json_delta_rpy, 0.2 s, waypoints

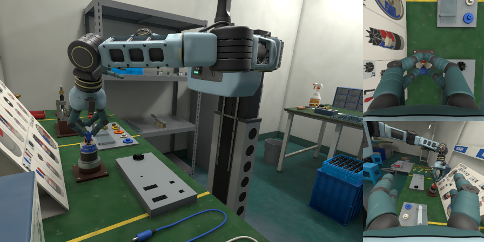R 449 -240 288, 2 100 -7, 98 -1 20, 112, tips 19 -66 131, 19 66 131, -19 66 131, -19 -66 131. L 584 64 138, -1 -43 -90, -100 2 0, 0, tips 18 7 130, 19 -7 130, -19 -14 131, -19 14 131. Base. Camera 680 663 323, -55 -79 -26, -83 55 6

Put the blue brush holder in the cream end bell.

{"right": {"position": {"x": 0.1, "y": -0.1, "z": -0.1}, "rotation": {"roll": -0.1, "pitch": -0.1, "yaw": 0.0}}, "left": {"position": {"x": 0.3, "y": 0.4, "z": -1.5}, "thumb": {"thumb_x": 0.0, "thumb_y": -1.7, "thumb_z": -0.7}, "index": {"index_x": 0.0, "index_y": 2.9, "index_z": -1.3}, "middle": {"middle_x": 0.0, "middle_y": 4.2, "middle_z": -1.3}, "ring": {"ring_x": 0.0, "ring_y": -4.2, "ring_z": -1.2}}, "base": {"forward": 0.1, "left": 0.0, "turn_left": 0.0}}
